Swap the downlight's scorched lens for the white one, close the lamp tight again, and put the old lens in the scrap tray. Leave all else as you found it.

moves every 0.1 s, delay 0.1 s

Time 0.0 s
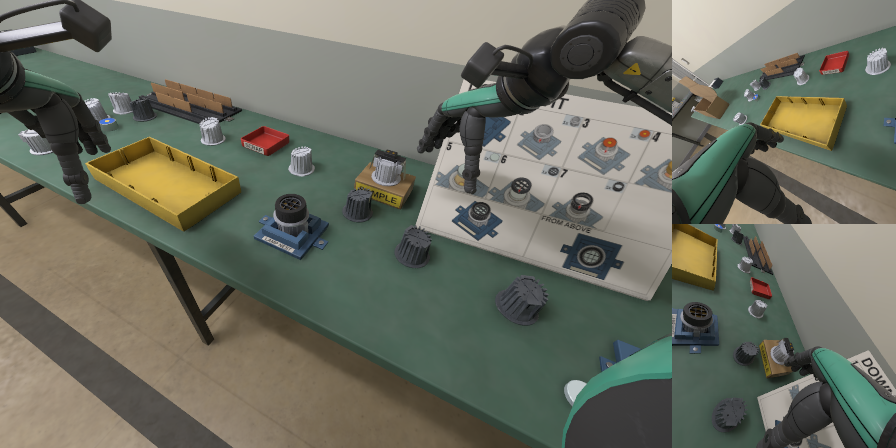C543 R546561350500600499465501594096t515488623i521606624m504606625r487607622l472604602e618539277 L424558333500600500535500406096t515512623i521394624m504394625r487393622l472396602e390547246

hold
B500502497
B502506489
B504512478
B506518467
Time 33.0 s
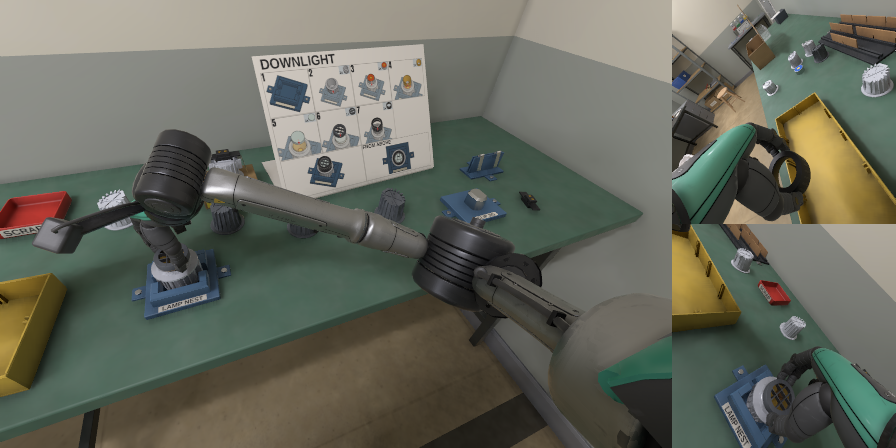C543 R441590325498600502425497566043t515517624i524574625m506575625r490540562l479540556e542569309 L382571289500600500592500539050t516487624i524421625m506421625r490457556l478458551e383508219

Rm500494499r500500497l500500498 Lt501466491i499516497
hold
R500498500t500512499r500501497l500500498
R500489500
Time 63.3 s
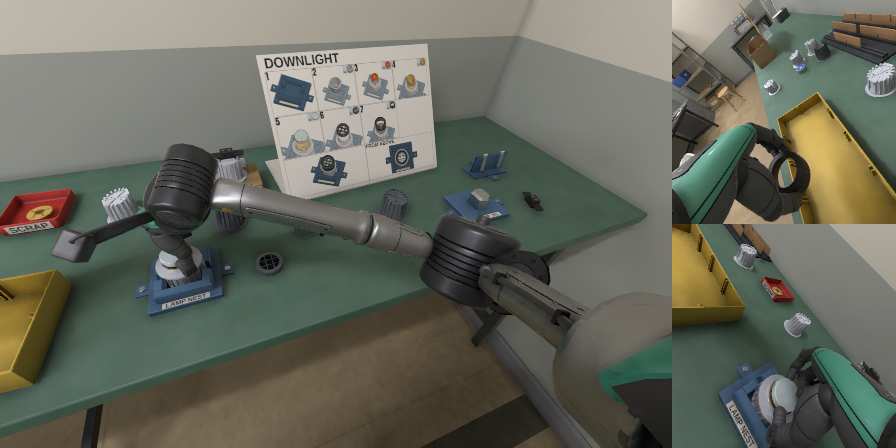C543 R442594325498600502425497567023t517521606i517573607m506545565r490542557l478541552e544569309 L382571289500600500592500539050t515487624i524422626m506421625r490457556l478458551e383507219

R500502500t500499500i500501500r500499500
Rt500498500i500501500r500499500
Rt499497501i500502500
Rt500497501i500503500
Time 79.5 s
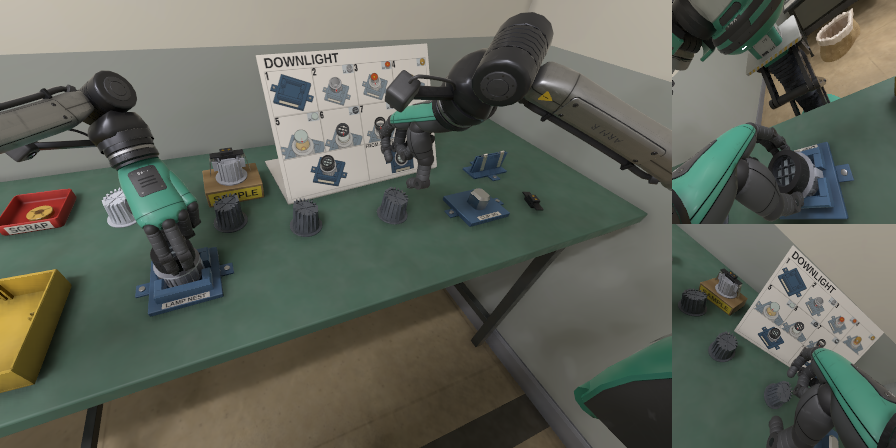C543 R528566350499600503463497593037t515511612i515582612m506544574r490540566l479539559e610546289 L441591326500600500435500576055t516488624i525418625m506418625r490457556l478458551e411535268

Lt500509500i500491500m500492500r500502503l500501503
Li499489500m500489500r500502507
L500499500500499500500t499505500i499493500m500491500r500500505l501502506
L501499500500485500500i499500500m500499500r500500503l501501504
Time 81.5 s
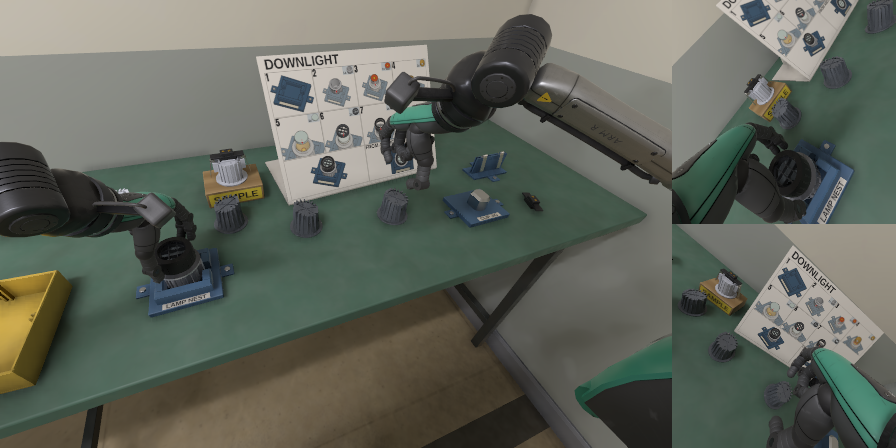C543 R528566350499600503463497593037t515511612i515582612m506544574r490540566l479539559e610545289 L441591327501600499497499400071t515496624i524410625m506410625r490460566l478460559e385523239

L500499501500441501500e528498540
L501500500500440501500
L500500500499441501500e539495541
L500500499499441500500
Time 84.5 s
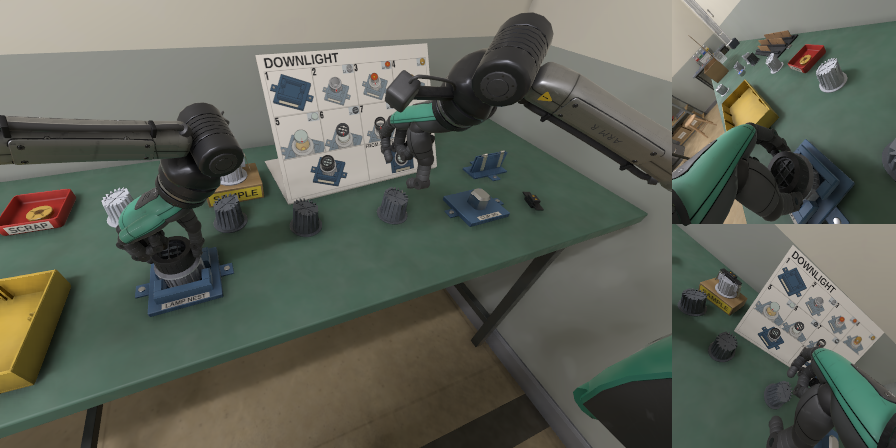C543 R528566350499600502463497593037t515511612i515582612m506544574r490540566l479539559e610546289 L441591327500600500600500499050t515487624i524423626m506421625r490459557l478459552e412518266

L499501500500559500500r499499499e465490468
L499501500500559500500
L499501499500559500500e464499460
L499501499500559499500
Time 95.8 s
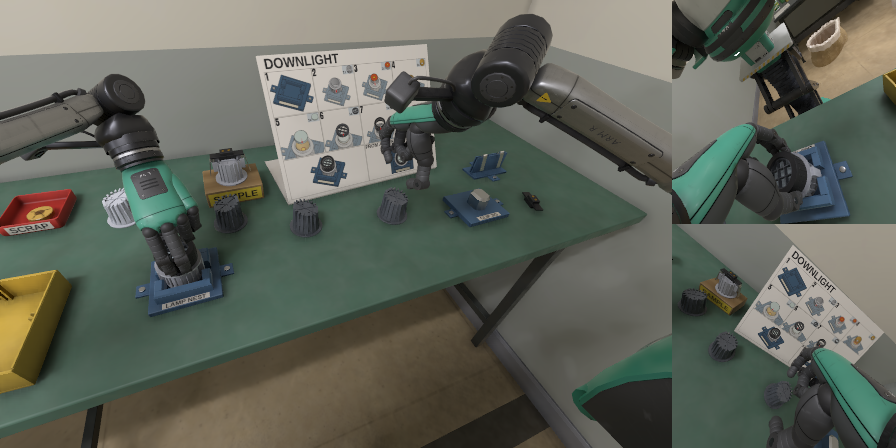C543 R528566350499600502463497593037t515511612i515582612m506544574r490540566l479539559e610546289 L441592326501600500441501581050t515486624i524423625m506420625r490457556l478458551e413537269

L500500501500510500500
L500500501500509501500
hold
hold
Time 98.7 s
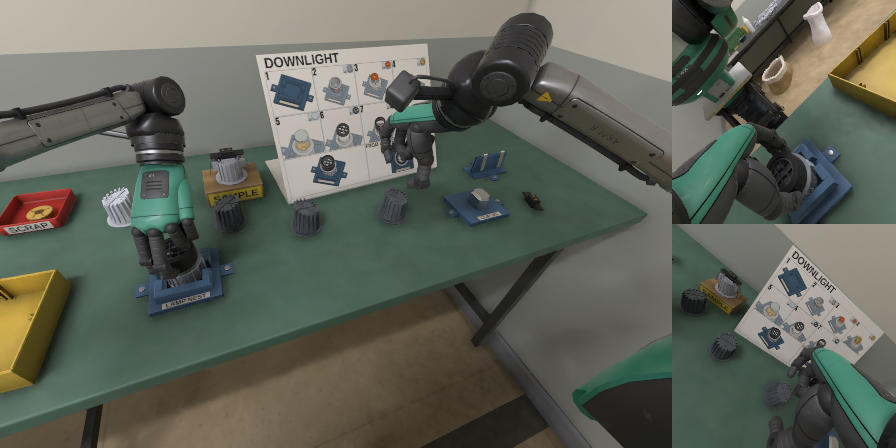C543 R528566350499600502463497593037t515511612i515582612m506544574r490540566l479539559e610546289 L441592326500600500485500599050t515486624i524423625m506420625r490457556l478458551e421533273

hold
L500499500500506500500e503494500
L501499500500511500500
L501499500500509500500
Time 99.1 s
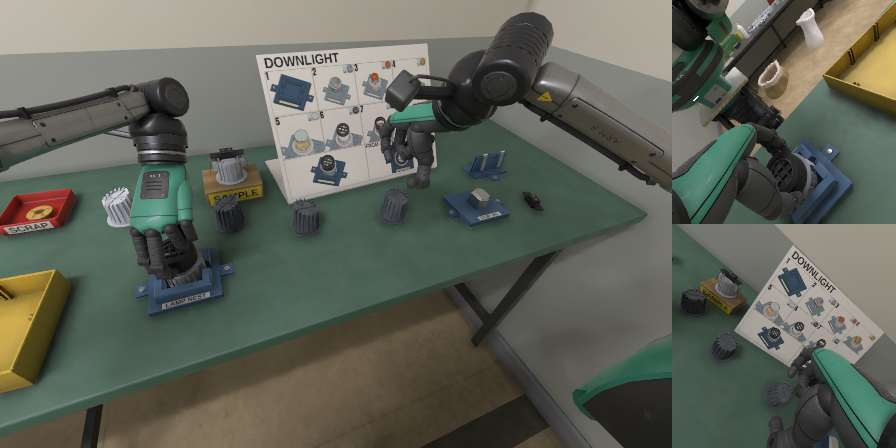C543 R528566350499600503463497593037t515511612i515582612m506544574r490540566l479539559e610546289 L441592326501600500491501600050t516486624i524423625m506420625r490457556l478458551e422533273

hold
hold
hold
L500499500501506500500e501494500
L500499500501511500500
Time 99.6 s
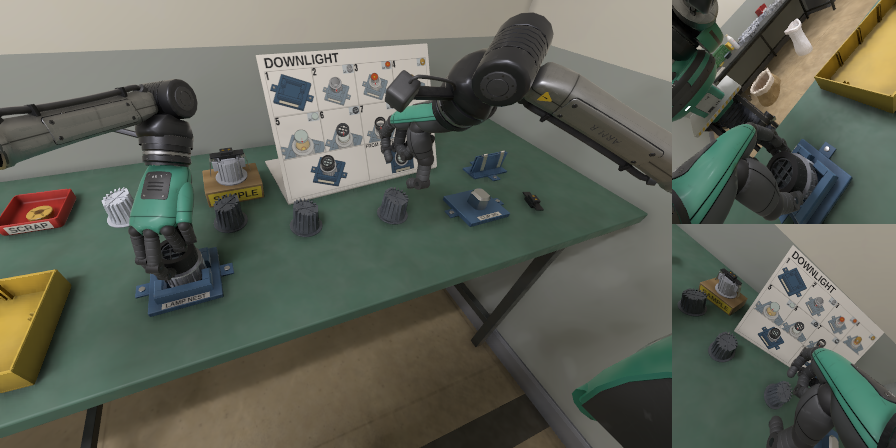C543 R528566350499600502463498593037t515511612i515582612m506544574r490540566l479539559e610546289 L441592326501600499499501600050t516486624i524423625m506420625r490457556l478458551e423532274

L500499500500509500500
L500500499500504500500
hold
L500499500
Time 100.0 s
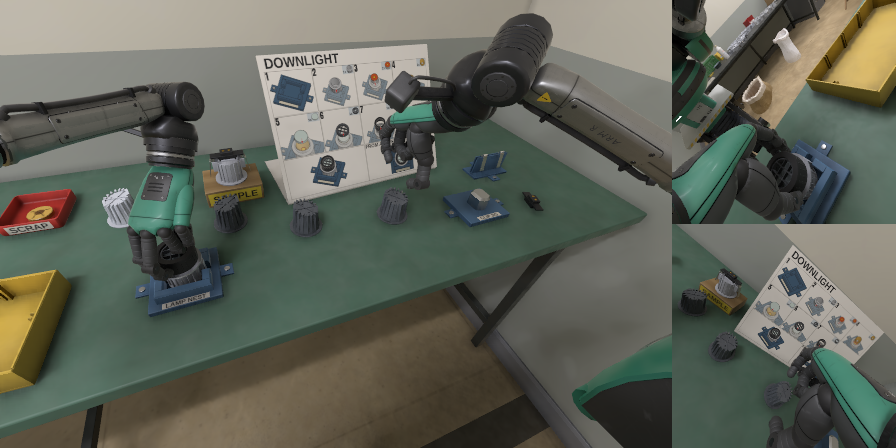C543 R528566350499600502463497593037t515511612i515582612m506544574r490540566l479539559e610546289 L441592326501600500509500600050t516486624i524423625m506420625r490457556l478458551e424531274

hold
hold
hold
L500499499500506500500
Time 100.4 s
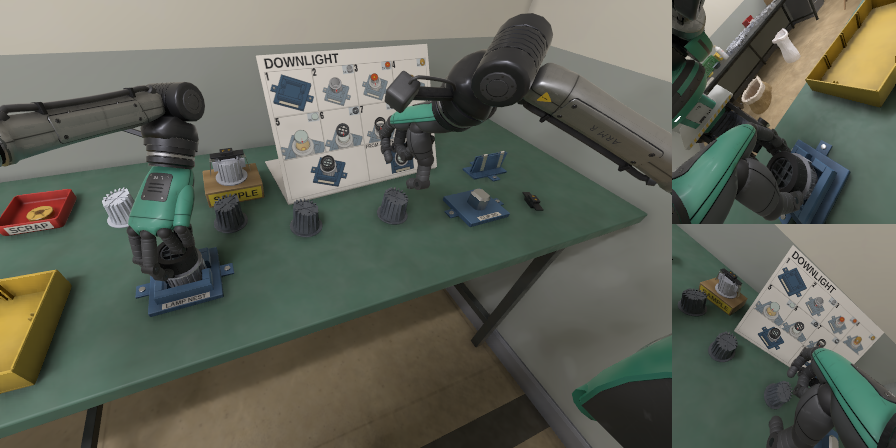C543 R528566350499600502463497593037t515511612i515582612m506544574r490540566l479539559e610546289 L441592326501600500510500600049t516486624i524423625m506420625r490457556l478458551e424530274

L500499499500511500500
L500499500500509500500
hold
hold
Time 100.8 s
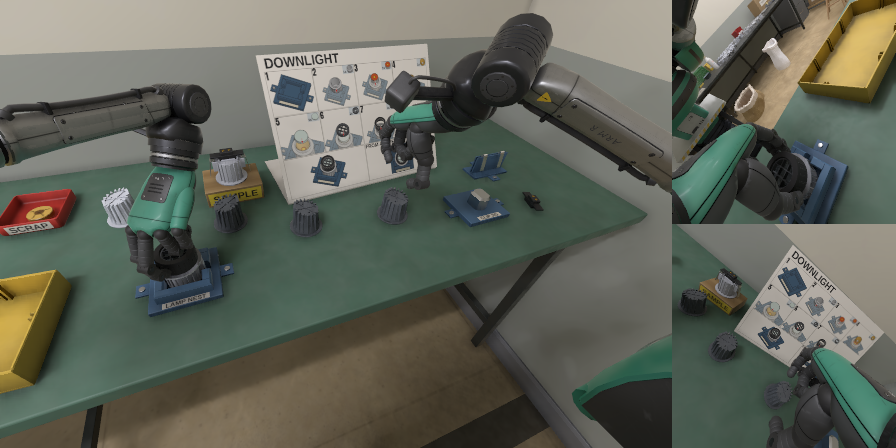C543 R528566350499600502463497593037t515511612i515582612m506544574r490540566l479539559e610546289 L441592326501600500520500598050t516486624i524423625m506420625r490457556l478458551e424530274

L500499499500506500500
L500499499500511500500e501494501
L500499499500509501500
Lt498466491m500517495
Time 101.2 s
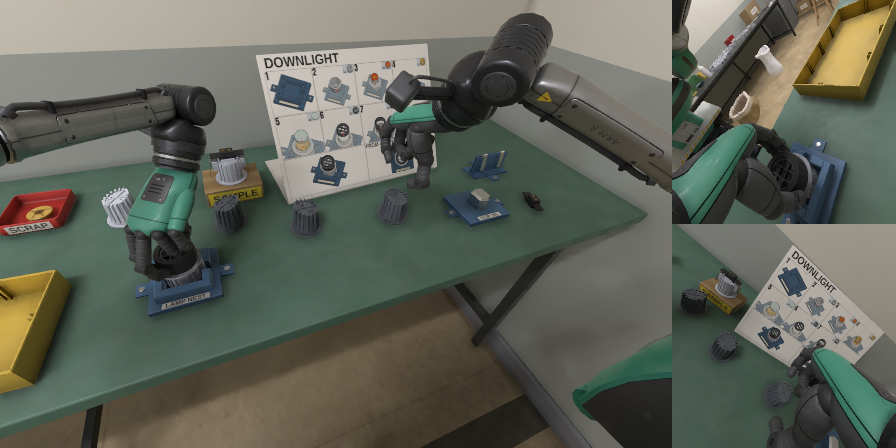C543 R528566350499600502463498593037t515511612i515582612m506544574r490540566l479539559e610546289 L441592326501600500528500596049t519486625i523423625m506421625r490457556l478458551e424529274

L499499500500501500500
Lt495466491
hold
Lt497482497i500508499m501509498
Lt501500500i501500500m500501500
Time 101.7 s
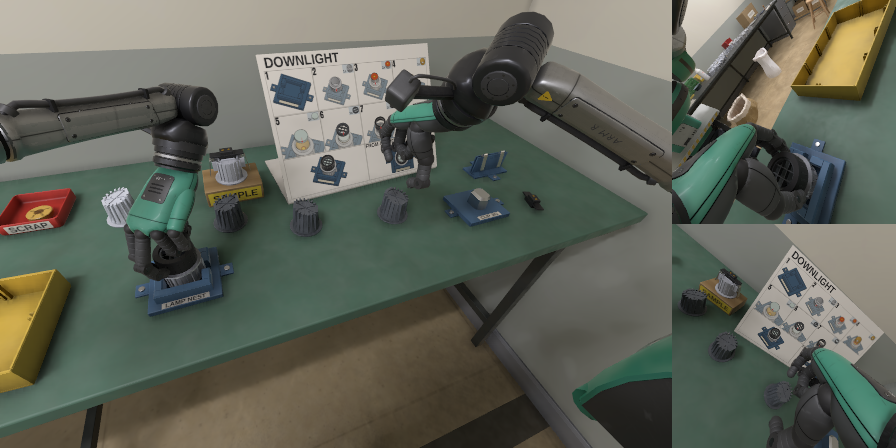C543 R528566350499600502463497593037t515511612i515582612m506544574r490540566l479539559e610546289 L441592326500600500529500596050t519486625i523423625m505421625r490457556l478458551e424528274

Lt500501500i500499500m500499500
Lt500501500i500498500m500498500
Lt499501500i499498500m500498500
Lt500502500i500497500m500498500
Lt498508500i500492500m501492500r500502504l501502502
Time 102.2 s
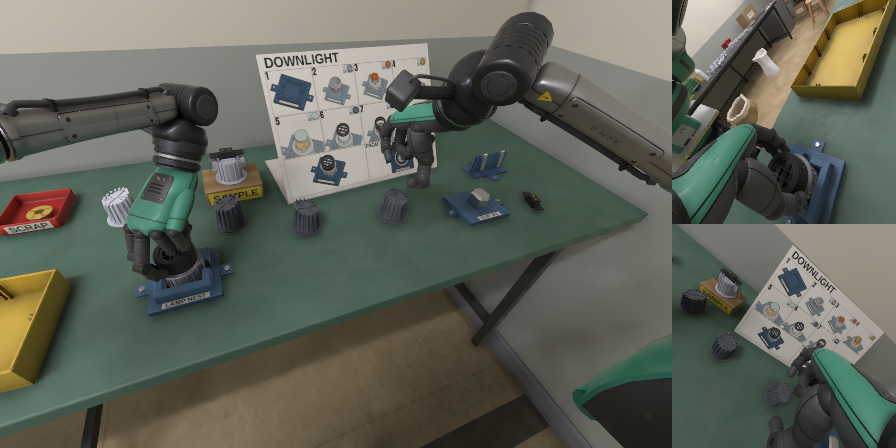C543 R528566350499600502463497593037t515511612i515582612m506544574r490540566l479539559e610546289 L441592326500600500530500595054t520489625i524421626m505418625r490457556l478458551e424528274

Lt497507500i500492500m501491501r500501503l500501502
Lt496504500m501494501r500502507l500501504
Lm501500500r500500504l500501503
L500500500500494500500r500500504l501503504
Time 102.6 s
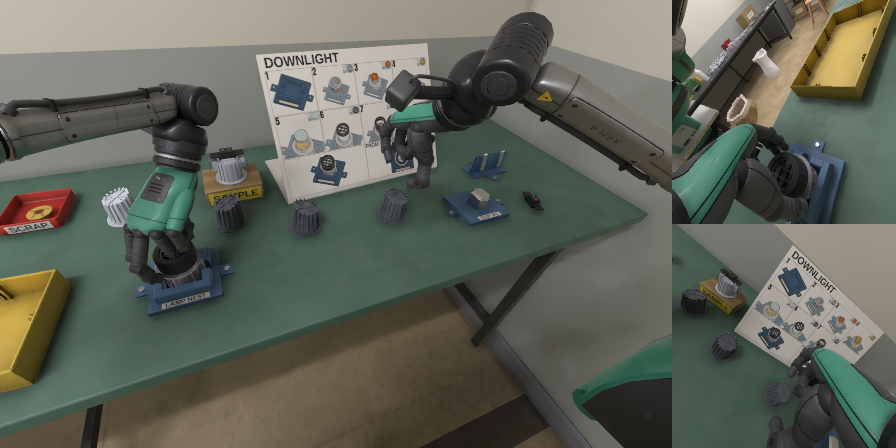C543 R528566350499600502463497593037t515511612i515582612m506544574r490540566l479539559e610546289 L441592326500600500530500595069t517496625i523412626m506410626r490458559l478459553e424528274

L501500500500482500500r500500502l501502503
L501499500500469500500r500500502l501501504
L500499500500458500500r500500502e490506495
L499499500500451500500t499499500r500500502
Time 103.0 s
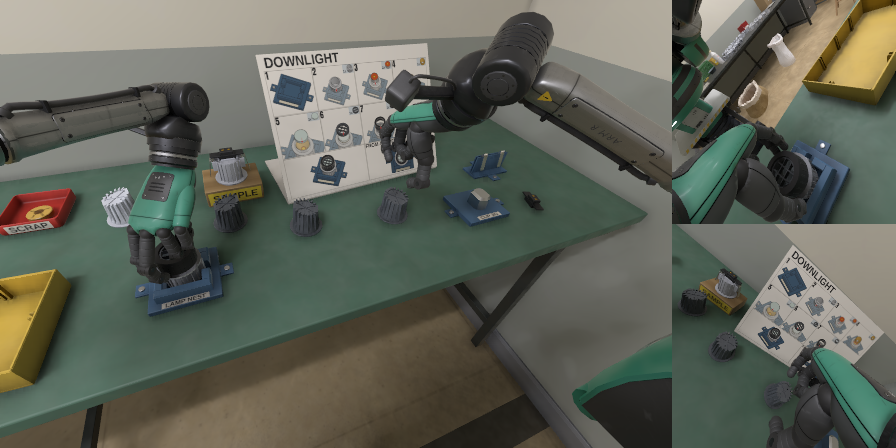C543 R528566350499600502463497593037t515511612i515582612m506544574r490540566l479539559e610546289 L441592326500600500508500600068t516495625i523412626m506412625r490459564l479462558e424530274

L500499500500449499500r500501501
L500499499500453499500r500501501e468501485
L500499499500461499500
L500498499500474499500t500496500i500504500m500505500
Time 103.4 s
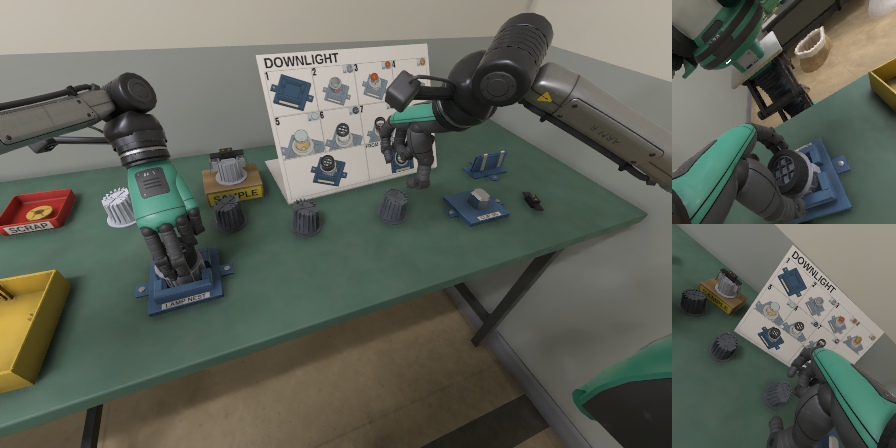C543 R528566350499600502463497593037t515511612i515582612m506544574r490540566l479539559e610546289 L441592326500600500443500582068t515495625i523412626m506412625r490459566l479461559e414532270

L501499500500487499500
Li500504500m500505500
Lt500496500i500504500m500500501
Li500504500m500499500
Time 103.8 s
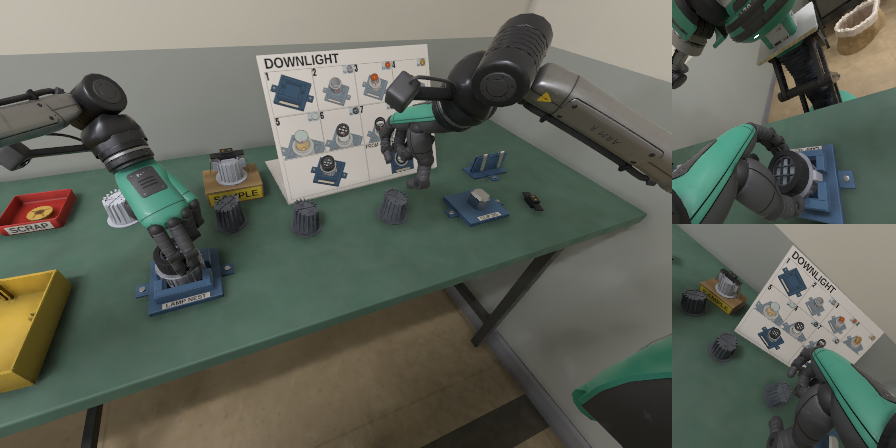C543 R528566350499600502463497593037t515511612i515582612m506544574r490540566l479539559e610546289 L441592326500600500425500566060t515491625i523416626m506416625r490459566l479461559e409532266

Lt500496500i500505500
Lt500496500i500499500
Lt500496500i500499500
Lt500496500
Lt500496500i500503500m500503500
Lt501483497i500509499m500509498r500500498l500499498
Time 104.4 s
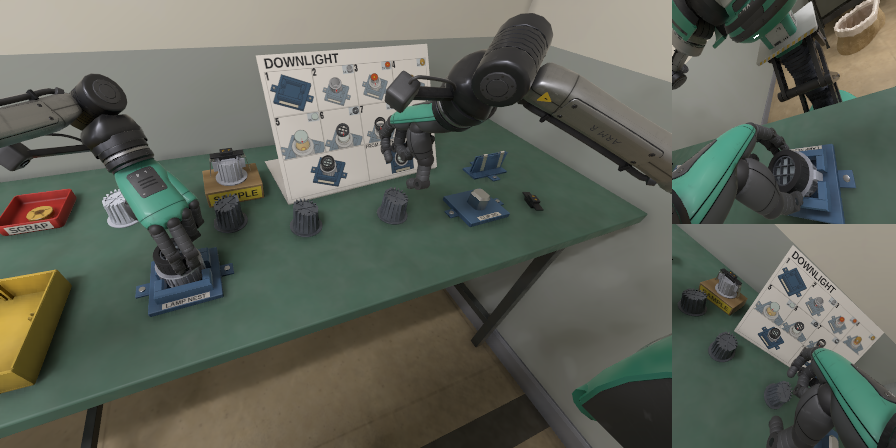C543 R528566350499600502463497593037t515511612i515582612m506544574r490540566l479539559e610546289 L441592326501600500425500566055t515486625i523417626m506415625r490459566l479461559e409532266

L500500499500502500500t502472493i499516498m500515497r500500497l501500497
L499500500500510500500t502468492i499517498m499516497
L499500501500520500500t502467491i498519497m499517496r500500497l501500497
L500500501500526500500m500518496r500500497
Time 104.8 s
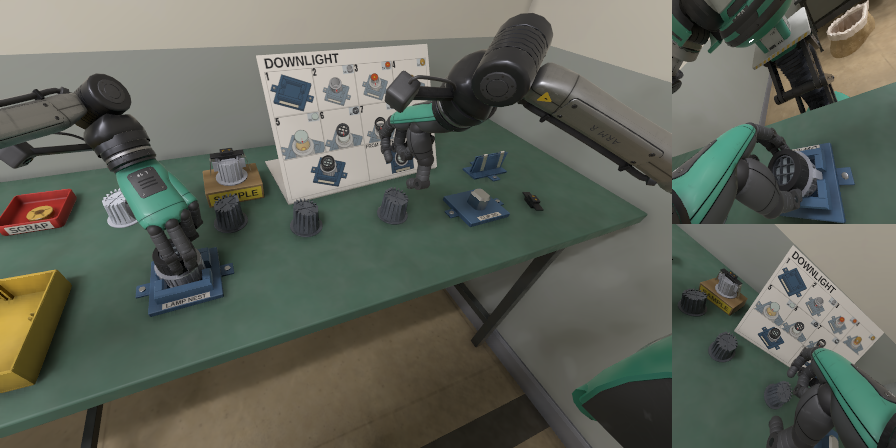C543 R528566350499600503463497593037t515511612i515582612m506544574r490540566l479539559e610546289 L441592327501600500431501573050t517483624i523418625m506417625r490460563l479461557e410532267

L499500501500526501500t498468491m501517496l500500497e522497511
L498500500500518501500t493468491i500520497m502515497r500500497l500500498
hold
Lt486469491r500499497l500499498
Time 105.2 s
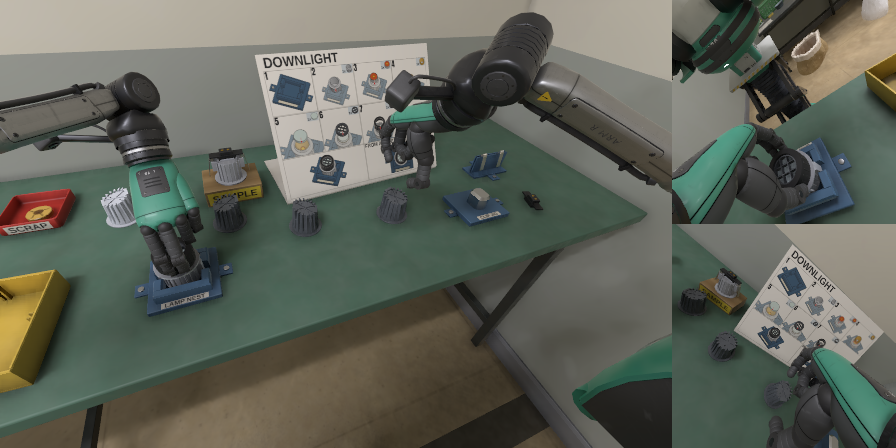C543 R528566350499600502463497593037t515511612i515582612m506544574r490540566l479539559e609546289 L441592327500600500454501589048t526482624i521418625m504420625r490460560l479461554e417532271

hold
Lt484469491i501520497
Lt495485497i501510499m501507498
Lt501500500i500500501m500501500r500501501l500501501
Lt501501500i500499500m500499500
Lt500502500i500499500m500499500
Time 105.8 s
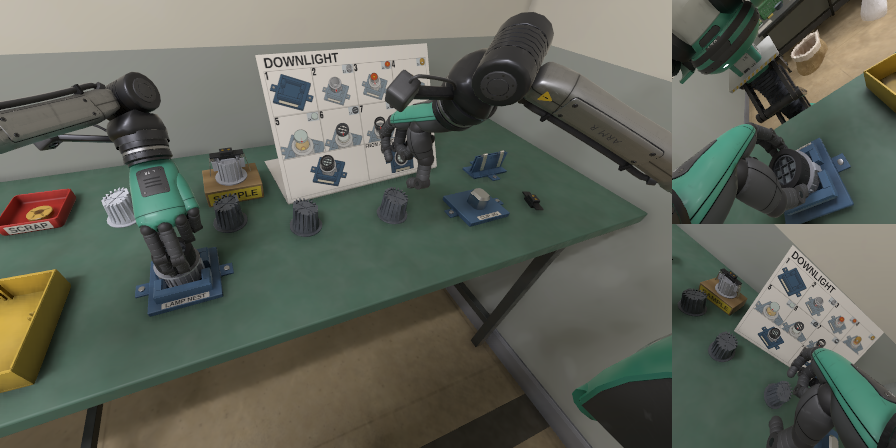C543 R528566350499600503463497593037t515511612i515582612m506544574r490540566l479539559e610546289 L441592327500600500454501589050t526483624i522417625m504419625r490459558l479460552e418532271

Lt499502500i500499500m500498500
Lt499503500i500498500m500498500
Lt495510500i501492500m501493500r500500502l501500502
Lt493509500i501493500m502492500
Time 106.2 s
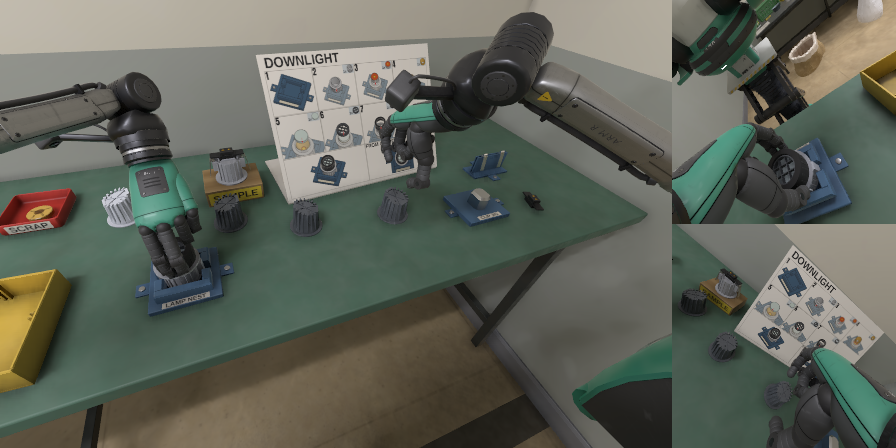C543 R528566350499600502463497593037t515511612i515582612m506544574r490540566l479539559e610546289 L441592327500600500455500589055t526485624i522414626m504416625r491460559l479461553e418532271

Lt492507500i502496500m503494500r499499504l500499504
Lt493502500i501501500m502500500r500500504l500500504
L500493500t496507500i501496500m501497500r500500504l500501503
L500483500t497506500i500497500m500498500r500500502l500500502
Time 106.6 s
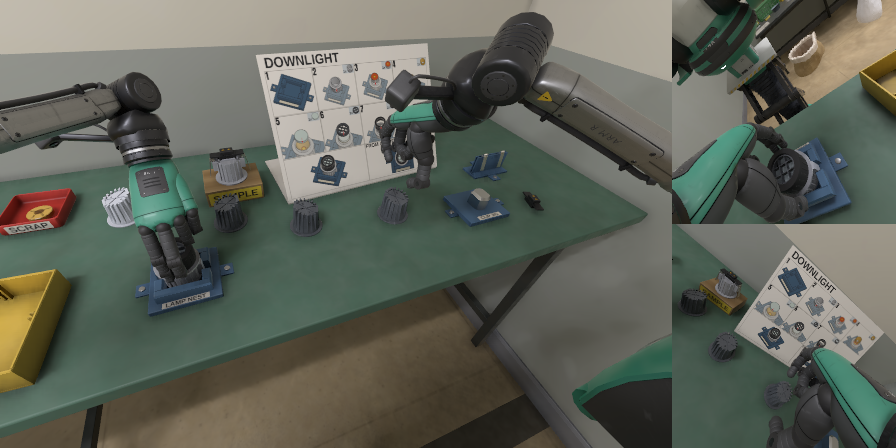C543 R528566350499600502463497593037t515511612i515582612m506544574r490540566l479539559e610546289 L441592327500600500455500589070t518494624i523409626m506409625r490459563l479461557e418532271

L498471499i500498500r500500502l500500502
L496463497500498500500i500501500
L489463492500493500500
L479469486500487500500e471482480
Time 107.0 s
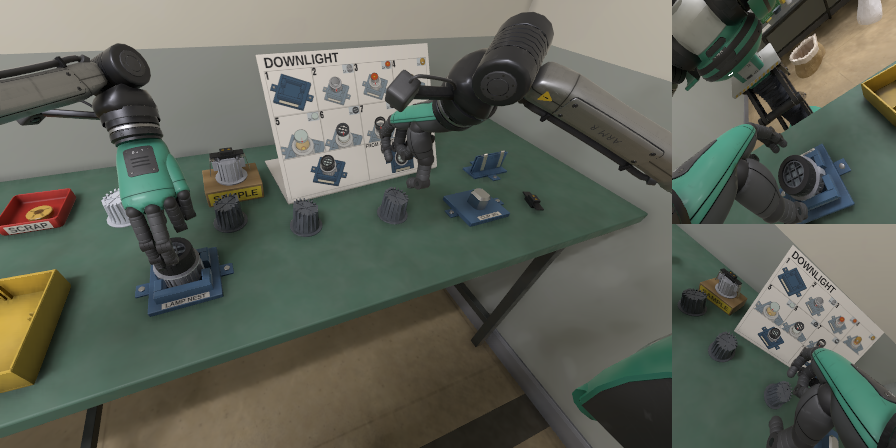C543 R528566350499600502463497593037t515511612i515582612m506544574r490540566l479539559e610546289 L440582326500600500454500589078t515499624i523406626m506407625r490460565l479461559e417528270

L471476481500483500500e463484472
L468480479500482500500e463488470
L469482479500481499500e465493469
L470483480500481499500e469493469
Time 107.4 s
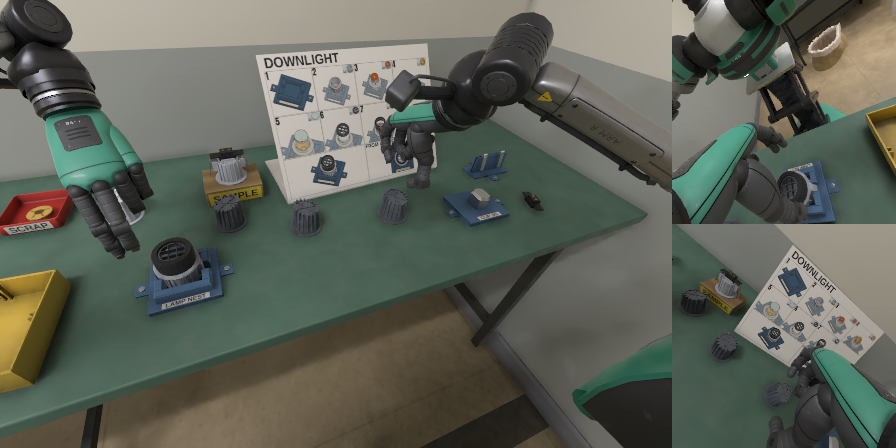C543 R528566350499600502463497593037t515511612i515582612m506544574r490540566l479539559e610546289 L430571320500600500437500578078t515500624i524406626m506407625r490460566l479461560e403521261

L473485482499484500500
L478488486499487500500
L486492491499492500500
L494497496500496500500
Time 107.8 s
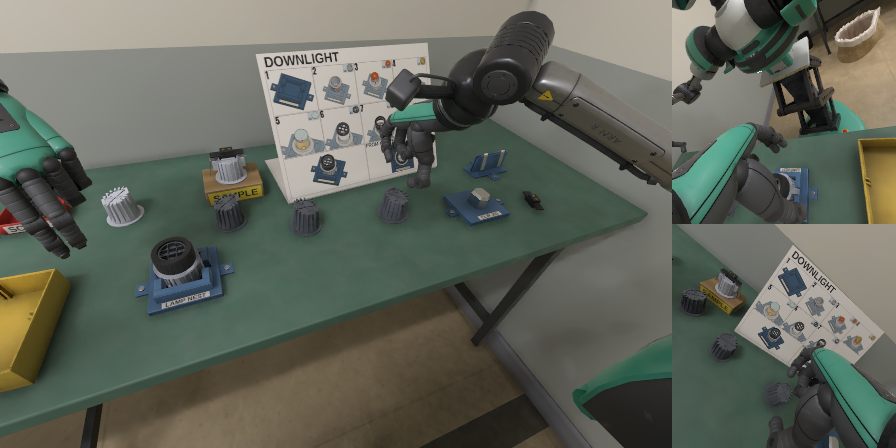C543 R528566350499600502463497593037t515511612i515582612m506544574r490540566l479539559e610546289 L419565313500600500421500561078t515500624i524406626m506407625r490460566l479461560e393519249

hold
hold
hold
hold
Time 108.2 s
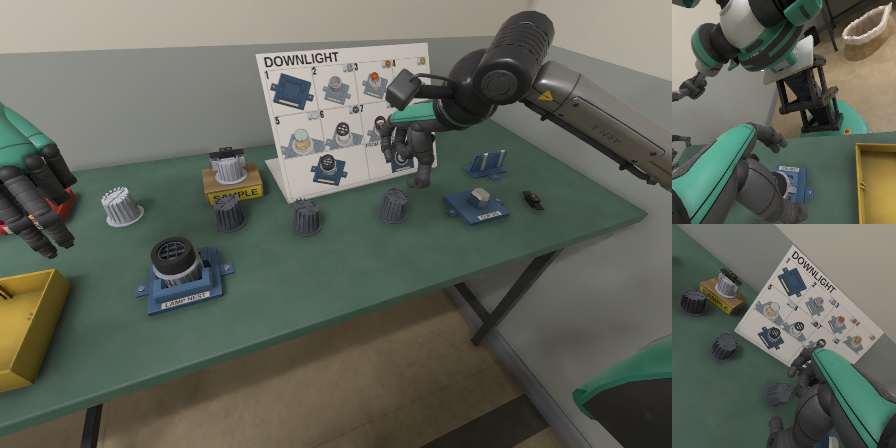C543 R528566350499600502463497593037t515511612i515582612m506544574r490540566l479539559e610546289 L417564312500600500419500558078t515500624i524406626m506407625r490460566l479461560e392519247

hold
hold
hold
hold
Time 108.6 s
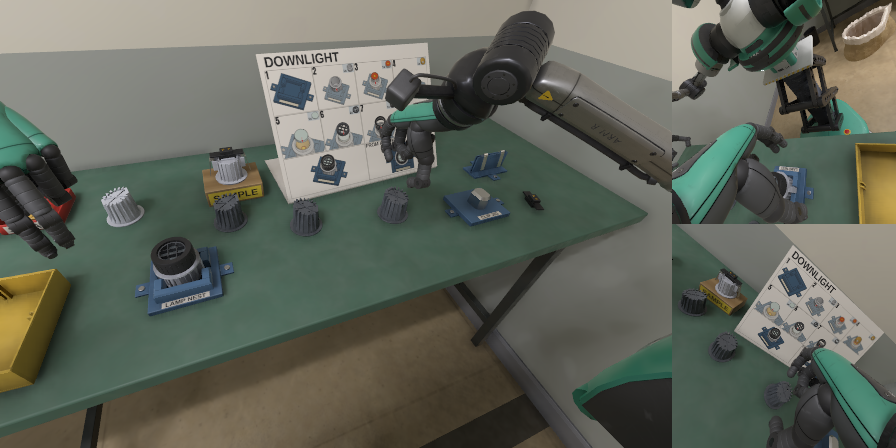C543 R528566350499600502463497593037t515511612i515582612m506544574r490540566l479539559e610546289 L418564312500600500419500558078t515500624i524406626m506407625r490460566l479461560e392519248

hold
L500499499
hold
hold
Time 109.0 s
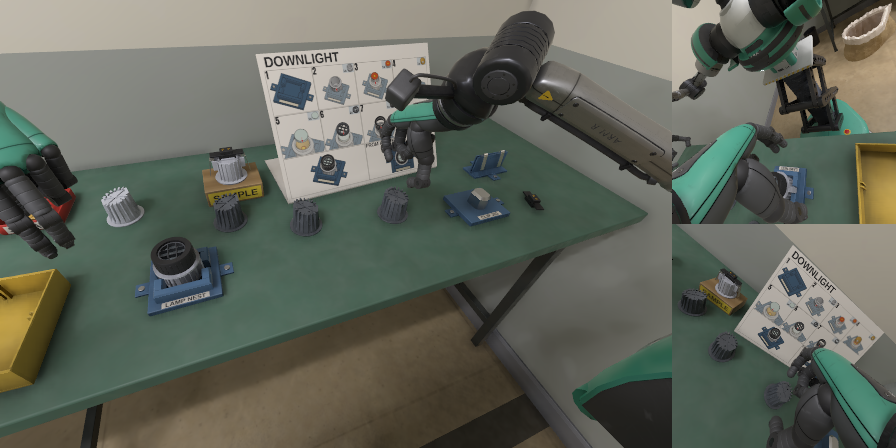C543 R528566350499600502463497593037t515511612i515582612m506544574r490540566l479539559e610546289 L418564312500600500419500558078t515500624i524406626m506407625r490460566l479461560e392519248

done
